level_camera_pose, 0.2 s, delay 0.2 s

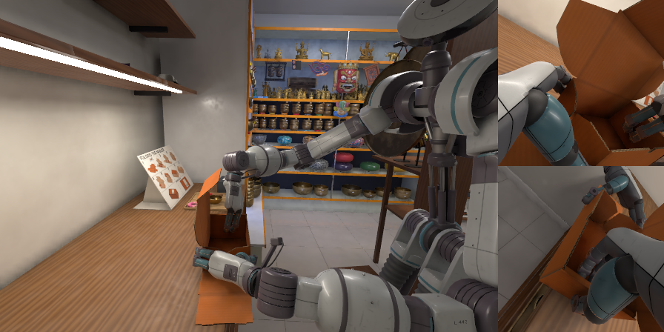R -59 428 849, -17 97 16, 3 17 -99, 20, tips 22 38 151, 30 79 153, 5 79 152. L -55 425 649, -5 37 93, 100 8 2, 119, tips 18 22 146, 30 -145 141, 7 -140 149. Base. Camera 1316, 1 22 98, 100 -3 0
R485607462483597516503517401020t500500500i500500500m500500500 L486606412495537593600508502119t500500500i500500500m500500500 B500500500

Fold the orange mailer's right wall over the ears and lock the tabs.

R485611464484597517503517402005t502516495i500488497m500497499 Lt500498501m500504501
